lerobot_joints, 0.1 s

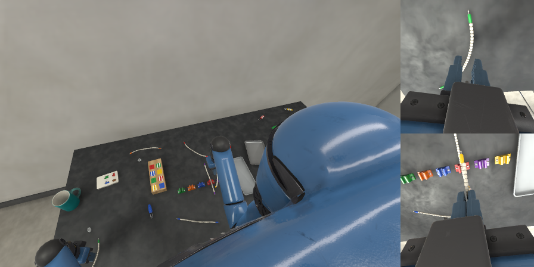R joints 24 -7 119 0 -112 -4, 356 -337 166, 0 1 -100, -35 -94 -1, 5. L joints 16 -3 95 0 -93 -51, 405 307 60, 0 0 -100, -58 -82 0, 20. Torso joints 805. Base. Camera 92 -45 927, 51 -38 -77, -59 -81 0
{"right_j1.pos": 24.0, "right_j2.pos": -7.0, "right_j3.pos": 118.9, "right_j4.pos": 0.4, "right_j5.pos": -111.8, "right_j6.pos": -3.6, "right_grip.pos": 6, "left_j1.pos": 15.7, "left_j2.pos": -2.8, "left_j3.pos": 95.4, "left_j4.pos": 0.0, "left_j5.pos": -92.7, "left_j6.pos": -50.9, "left_grip.pos": 21, "t1.pos": 805.4, "forward.pos": 0.0, "left.pos": 0.0, "turn_left.pos": 0.0}

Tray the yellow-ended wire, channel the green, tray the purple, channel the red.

{"right_j1.pos": 34.0, "right_j2.pos": -7.8, "right_j3.pos": 119.6, "right_j4.pos": -0.1, "right_j5.pos": -111.7, "right_j6.pos": -13.8, "right_grip.pos": 0, "left_j1.pos": 15.7, "left_j2.pos": -2.8, "left_j3.pos": 95.4, "left_j4.pos": 0.0, "left_j5.pos": -92.7, "left_j6.pos": -50.8, "left_grip.pos": 21, "t1.pos": 805.4, "forward.pos": 0.1, "left.pos": 0.0, "turn_left.pos": 0.0}
